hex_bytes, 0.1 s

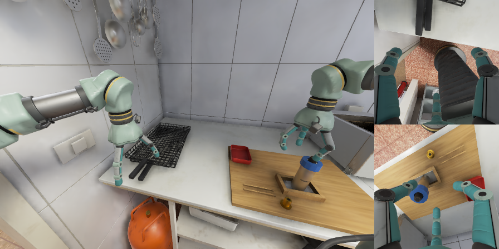R 400 272 364, -1 100 0, -34 0 94, 79, tips 0 -52 147, 39 23 147, -39 22 147. L -186 297 327, 0 100 0, 90 0 43, 142, tips 0 82 147, 71 -41 147, -71 -41 147. Base. Camera 500, 0 44 90, 100 0 0

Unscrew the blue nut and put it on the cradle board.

7537E38168007FE8C78208008008007ED7F37FA8137F37FA800800800800800800000800800800800800800800800800800800800
